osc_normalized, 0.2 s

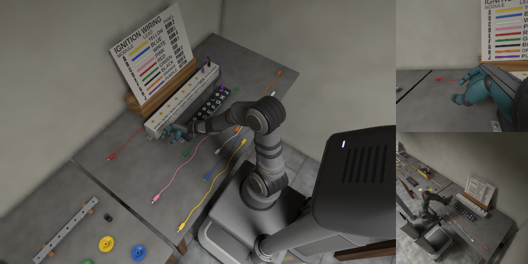R 487 51 990, 26 75 -61, 96 -25 11, 16, tips 13 19 104, 13 59 105, 6 37 62. Base. Camera 86 381 1873, 30 -43 -85, -81 -59 1

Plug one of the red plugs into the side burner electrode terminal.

[0.183, 0.118, -0.058, -0.027, 0.036, 0.052, 0.60, 0.000, 0.000, 0.000, 0.000, 0.000, 0.000, 0.000, 0.000, 0.000, 0.000, 0.000, 0.000]
